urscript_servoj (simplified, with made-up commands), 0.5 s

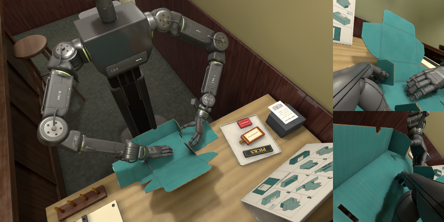R joints 76 35 -121 94 101 -18 -47, 443 -60 847, 9 2 -100, 2 100 2, 81, tips 13 -31 88, 17 110 89, 3 111 91, -11 111 88, -26 105 69. L joints 29 56 -70 100 -23 8 142, 440 102 901, -10 -88 -47, -99 12 -1, 81, tips 13 10 103, 17 -88 105, 3 -89 105, -11 -90 103, -23 -87 86. Torso joints 819. Base. Camera 887 -135 1818, -55 20 -81, 47 88 -10
right: servoj([1.3337, 0.6026, -2.1037, 1.6425, 1.7700, -0.3131, -0.8181])
right: rq_move(0)
right: set_thumb([0.013, -0.031, 0.088])
right: set_index([0.017, 0.110, 0.089])
right: set_middle([0.003, 0.111, 0.091])
right: set_ring([-0.011, 0.111, 0.088])
right: set_little([-0.026, 0.105, 0.069])
left: servoj([0.4982, 0.9695, -1.2185, 1.7534, -0.4086, 0.1468, 2.4776])
left: rq_move(0)
left: set_thumb([0.013, 0.010, 0.103])
left: set_index([0.017, -0.088, 0.105])
left: set_middle([0.003, -0.089, 0.105])
left: set_ring([-0.011, -0.090, 0.103])
left: set_little([-0.023, -0.087, 0.086])
set_torso([0.819])
set_base([0.000, 0.000, 0.0000])

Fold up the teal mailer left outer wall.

right: servoj([1.3307, 0.5845, -2.1236, 1.6250, 1.7551, -0.3131, -0.7954])
right: set_thumb([0.018, -0.027, 0.092])
right: set_index([0.018, 0.110, 0.090])
right: set_middle([0.006, 0.099, 0.097])
right: set_little([-0.026, 0.105, 0.070])
left: servoj([0.1550, 1.0629, -0.8754, 1.7957, -0.3203, 0.2598, 2.1339])
left: set_thumb([0.013, 0.011, 0.103])
left: set_index([0.017, -0.089, 0.105])
left: set_middle([0.003, -0.090, 0.105])
left: set_little([-0.023, -0.089, 0.086])
set_torso([0.818])
set_base([0.000, 0.000, 0.0001])
